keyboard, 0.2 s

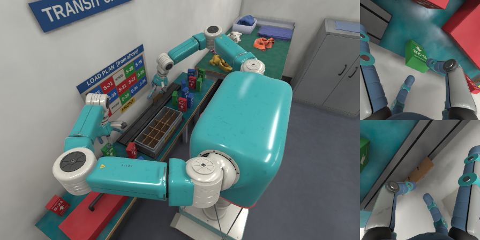R -146 652 868, -29 94 16, -81 -33 49, 22, tips 0 -18 123, 93 0 112, 0 17 123, -95 0 110. L -345 638 464, -14 97 -19, 80 0 -60, 33, tips 0 23 124, 96 0 108, 0 -23 123, -90 0 114. Base. Camera 744, -1 73 69, 100 2 0

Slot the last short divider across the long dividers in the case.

R> a1 f13 w6 i1 q2
